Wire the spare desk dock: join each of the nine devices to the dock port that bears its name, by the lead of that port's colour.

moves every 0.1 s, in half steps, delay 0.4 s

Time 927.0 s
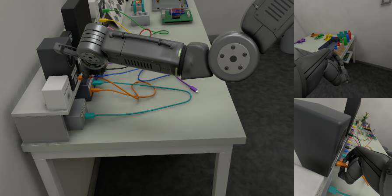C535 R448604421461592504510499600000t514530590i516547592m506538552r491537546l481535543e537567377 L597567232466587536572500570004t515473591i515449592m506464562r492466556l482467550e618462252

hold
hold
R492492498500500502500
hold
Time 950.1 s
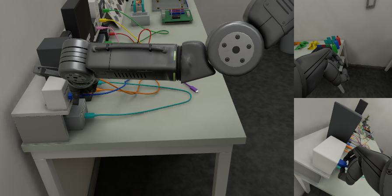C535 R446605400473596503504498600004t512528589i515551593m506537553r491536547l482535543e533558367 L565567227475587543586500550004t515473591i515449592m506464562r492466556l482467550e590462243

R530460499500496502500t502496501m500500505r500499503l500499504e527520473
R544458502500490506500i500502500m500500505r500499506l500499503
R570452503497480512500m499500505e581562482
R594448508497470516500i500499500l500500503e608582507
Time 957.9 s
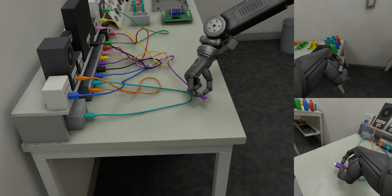C535 R531625419516589458406501465002t514529590i517549592m505538552r492536547l482535542e609548444 L565567227475587543586500550004t515473591i515449592m506464562r492466556l482467550e590462243

R503524484
R500522498
R500516504
hold
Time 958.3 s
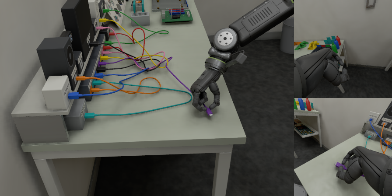C535 R533629408514589457404501471002t516528591i516549592m505538552r491536547l481535543e610550442 L565567227475587543586500550004t515473591i515449592m506464562r492466556l482467550e590462242

Rt500515491i502487492
Rt501518489i503485490
Rt501520487i503483488
Rt500517490i502485491
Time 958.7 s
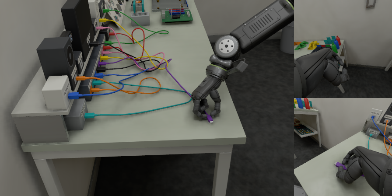C535 R533632407513589456404501472003t517528591i516549591m505538552r491536547l481535543e609552441 L565567227475587543586500550004t515473591i515449592m506464562r492466556l482467550e590462242

Rt500506497i501495497
R502502502t500499500i501500500
R502504502t500498500i500501500
R502506500t500497500i500502500
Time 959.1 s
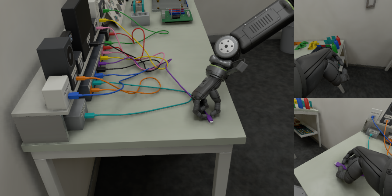C535 R533632407513589456404501472003t517528590i516549591m505538552r491536547l481535543e609552441 L565567227475587543586500550004t515473591i515449592m506464562r492466556l482467550e590462242

R502506500t500497500i500503500
R504506500t500496500i500504500
R502504500t500498500i500504500m500500501r500500501l500500501
R502504500t499499500i499503500m500499504l500500502
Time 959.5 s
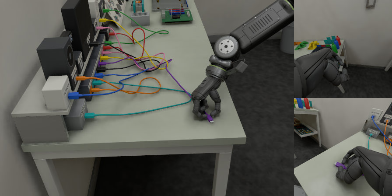C535 R533633407514589456404501472006t517526590i516550591m505538552r491536547l481535543e609552440 L565567227475587543586500550004t515473591i515449592m506464562r492466556l482467550e590462242

Ri499502501m500499504r500500501l500500503
Rt498500501m500499504r500500502l500499502
Ri499502502r500499502l500499502
Rt498500501r500499502l501499502
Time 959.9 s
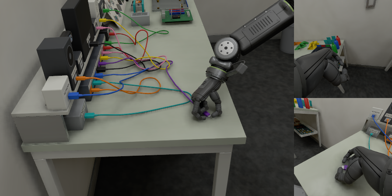C535 R533634407513589456404501472009t517524590i516553590m505538553r491536547l481535544e609553440 L565567227475587543586500550004t515473591i515449592m506464562r492466556l482467550e590462242

Rl501499502
Rt497497501i498505502m500500501r500500502
R500492500500498500500t496497501i498506502m500500503
R500480502500492500500m500500504r500500502l500499502
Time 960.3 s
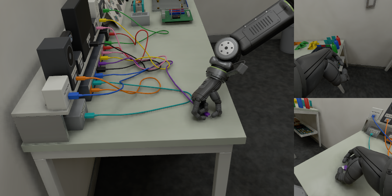C535 R533633407513589456404501472009t517524590i516554591m505537557r491535550l481534547e609553440 L565567227475587543586500550004t515473591i515449592m506464562r492466556l482467550e590462242

R496478510500482500500t497498500i498505501r500500502
R491482518498474500500t500500499i500500499m500500502l500500501
R487490525498466500500t501500499i500498499r500500502l501500501
R487494527498464500500m500500501
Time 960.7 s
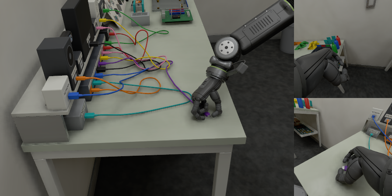C535 R533632407515589457405501469014t513521591i514559593m505537561r491535552l482533548e609552441 L565567227475587543586500550004t515473591i515449592m506464562r492466556l482467550e590462242

R489502522498470500500
R493510514498480500500r500500501
R498520506
R502524502r500499501
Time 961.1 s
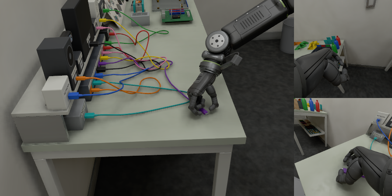C535 R532630411522589459412500453014t513521590i514558592m505537562r491535554l482533550e603552442 L565567227475587543586500550004t515473591i515449592m506464562r492466556l482467550e590462242

R502518500
hold
Rt500500501
R502506500500500498500
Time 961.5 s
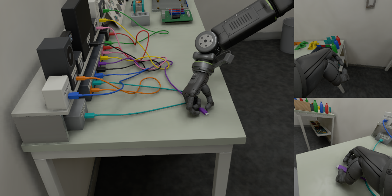C535 R530633413526588460416500445013t514521590i514558592m505537562r491534555l482533550e599555441 L565567227475587543586500550004t515473591i515449592m506464562r492466556l482467550e590462242

Ri500500501
hold
Rt500502501i500498501
R502500506500502500500t500508498i501493498m500500499r500500499l500500499
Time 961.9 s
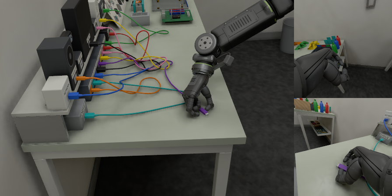C535 R530633413526588461416500445013t514521590i514557591m505537562r491534555l482533550e598555441 L565567227475587543586500550004t515473591i515449592m506464562r492466556l482467550e590462242

R499496512500504500500t501516494i502486494m500500497r500500497l500500498
R499498514500506500500t502520490i504482490
R499504512500506500500t499495502i499505503m500500502r500500501l500500501
R502506508t499494502i499506503m500500502
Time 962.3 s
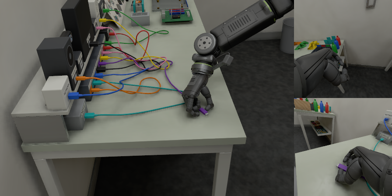C535 R530633413526588461416501445010t515523590i515555591m505537562r492534555l482533550e598555441 L565567227475587543586500550004t515473591i515449592m506464562r492466556l482467550e590462242

Rt499493502i499507503
Rt499493503i499507503m500500501r500500501
hold
Rt499495502
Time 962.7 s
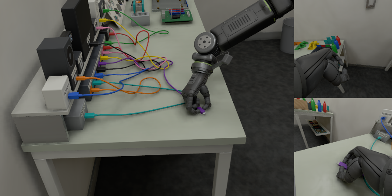C535 R530633415525588460415501448004t515527589i515552590m505536562r492534554l482533549e598555441 L565567227475587543586500550004t515473591i515449592m506464562r492466556l482467550e590462242

R502504502t499499501i499500501
R500502504498502500500t499503501i500496501
R496502506496504498500t499503500
R496504506t499504500i500495500
R498506504t499503500i500495500
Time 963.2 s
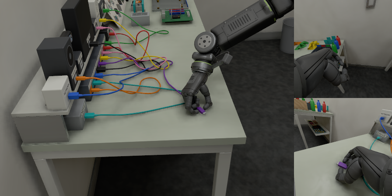C535 R530633415525588460415501448010t515523590i515555591m505536562r492534555l482533550e598555441 L565567227475587543586500550004t515473591i515449592m506464562r492466556l482467550e590462242

R502506502i500495500
Rt499498500i500499500
Rt500509495i502491495m500500499r500500499l500500499
Rt501519489i504482488m500500497r500500497l501500498
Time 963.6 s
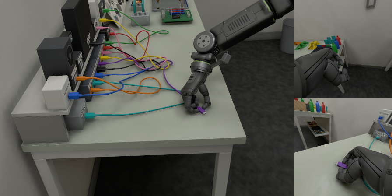C535 R529633416525587458414500449005t516526590i515550591m505536562r492534555l482533550e598555441 L565567227475587543586500550004t515473591i515449592m506464562r492466556l482467550e590462242

Rt502525484i505478483
Rm500500497l501500498
R504496500t502525483i505477482m500500497r500500498l501500498
R502486500r500500498
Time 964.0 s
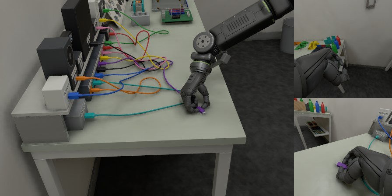C535 R529633416525587458414500450003t516527590i516548591m505536561r492534554l482533549e597555441 L565567227475587543586500550004t515473591i515449592m506464562r492466556l482467550e590462242

R498474502500502500500m500500497r500500498l500500498e503480516
R492464504498506500500t502521485i505480484r500500498l500500498
R490464506498508500500t501517489i504483488m500500497r500500498
R488466503500508500500t500513492i502487492r500500498l500500498
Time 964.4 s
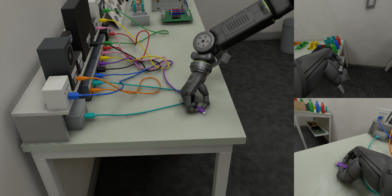C535 R529633416525587458414501450002t516528591i516548592m505536558r492534551l483533547e598555441 L565567227475587543586500550004t515473591i515449592m506464562r492466556l482467550e590462242

R490478504t500512493i503488493m500500498r500501498
R494486502i502488492m500501498l500501499
hold
hold
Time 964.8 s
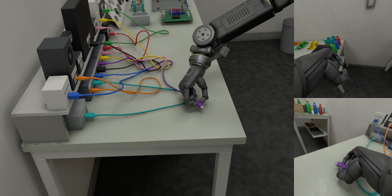C535 R527627417524587457412500453002t516528591i516548592m505537554r492533549l482533545e599551444 L565567227475587543586500550004t515473591i515449592m506464562r492466556l482467550e590462243

hold
Rr500501499l500501499
R502498500500502500500
R496488502500508500500
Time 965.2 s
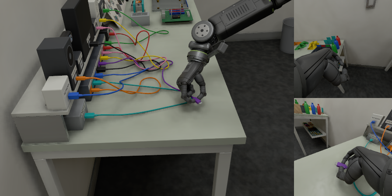C535 R526625417523587457411501454002t515528590i517548592m505537552r492534548l482534543e598550445 L565567227475587543586500550004t515473591i515449592m506464562r492466556l482467550e590462243

R490476506500518500500
R480458509500530502500
R472440511500542502500
R461424514500554500500e531466513
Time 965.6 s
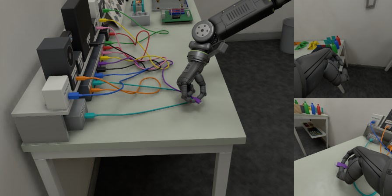C535 R526625417523587456411501455002t515528590i517548592m505537552r492535547l482535543e599550445 L565567227475587543586500550004t515473591i515449592m506464562r492466556l482467550e590462243

R455418516500562500500t501513493i501487491r499501500e540480502
R451424520500568502500t502516491i502484489e543510484
R451438522500570502500t503518489i503482487e540540464
R451454526500570502500t503521487i504480485e526558453
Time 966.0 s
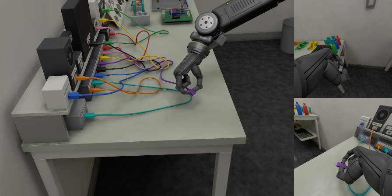C535 R520615419512587453403501477002t515528590i517548592m505537552r492535547l482535543e603545447 L565567227475587543586500550004t515473591i515449592m506464562r492466556l482467550e590462243

R451464528500570500500t503523485i505479483e510568446
R451470528500570500500t503525482i506478481
R451472528498570502500t502525482
R449472526500570502500
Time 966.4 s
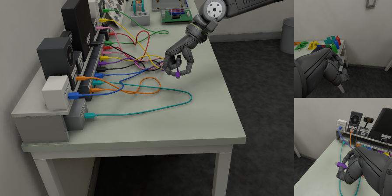C535 R510603423491587452402500519002t517527591i515548592m505538552r491536547l482535543e610549443 L565567227475587543586500550004t515473591i515449592m506464562r492466556l482467550e590462243

R449472526500572502500
R449470524500572500500
R445474524500570500500
R427484527502568500500
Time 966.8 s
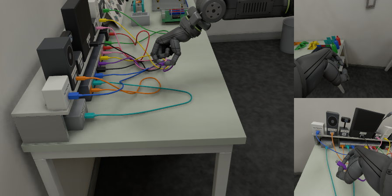C535 R500598428472587460419500558002t517528591i515547592m505537552r491536547l482535543e608563432 L565567227475587543586500550004t515473591i515449592m506464562r492466556l482467550e590462242

R407498530504566500500e370534444
R387514529506560500500e352518450
R377524529506554498500e346498453
R381528525506546498500
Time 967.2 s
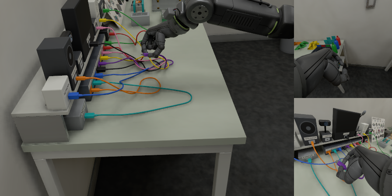C535 R487594434455587478455500589002t517528591i515548592m505537552r491536547l482535543e594574419 L565567227475587543586500550004t515473591i515449592m506464562r492466556l482467550e590462242

R393526519506538498500
R411524512506526498500
R428524505504518498500
R444524502502512500500
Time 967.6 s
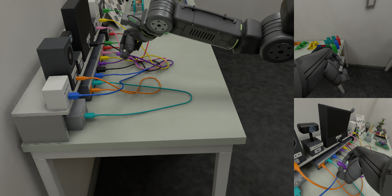C535 R468597440452587494483497599002t517528591i515548592m505537552r491536547l482535543e568575410 L565567227475587543586500550004t515473591i515449592m506464562r492466556l482467550e590462243

R456520500500508500500
R472514499
R486506497
R496502498t501523484i505479482
